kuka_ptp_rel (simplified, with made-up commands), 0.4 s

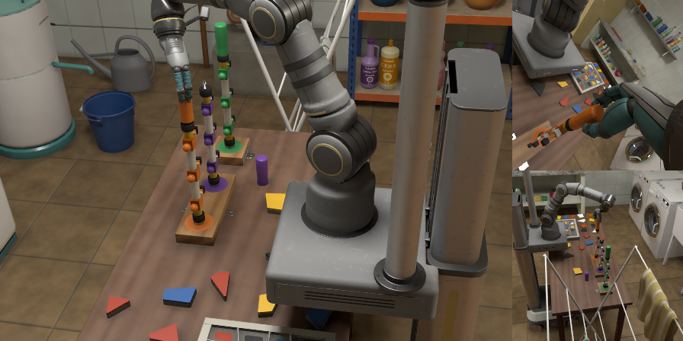R joints 24 22 -9 78 26 109 -140, 392 -127 370, 0 0 -100, -34 94 0, 32, tips 12 17 105, 20 62 105, 6 61 105. Torso joints 588. Base. Camera -20 1079 1069, 18 -79 -58, -98 -19 -4

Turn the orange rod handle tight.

PTP_REL {A1 0.08, A2 -0.43, A3 -0.20, A4 0.67, A5 0.53, A6 -0.64, A7 0.94}
GRIP(10.3)
SET_thumb({thumb_x 0.2, thumb_y 6.1, thumb_z 0.0})
SET_index({index_x 0.0, index_y -5.1, index_z 0.0})
SET_middle({middle_x 0.0, middle_y -5.0, middle_z 0.0})
